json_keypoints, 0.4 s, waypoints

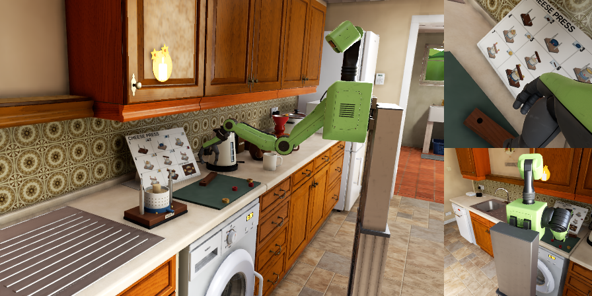R 680 -106 122, -1 0 -100, 99 13 -1, 49, tips 15 15 124, 24 79 125, 6 79 125, -10 40 66. Base. Camera 86 1595 605, 29 -93 -22, -95 -30 4
{"arm": {"points": [681.5, -106.1, 242.0, 645.7, -110.7, 122.4, 714.5, -101.6, 121.6], "thumb": [14.9, 14.6, 124.3], "index": [23.8, 79.1, 125.3], "middle": [6.2, 78.9, 125.3], "ring": [-9.8, 39.9, 65.8]}, "base": [0.0, 0.0, 0.000]}

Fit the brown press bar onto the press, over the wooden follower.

{"arm": {"points": [689.4, -137.4, 181.9, 655.0, -138.8, 61.9, 724.4, -135.9, 62.0], "thumb": [15.1, 14.4, 124.3], "index": [23.8, 79.3, 125.3], "ring": [-9.8, 39.9, 65.9]}}
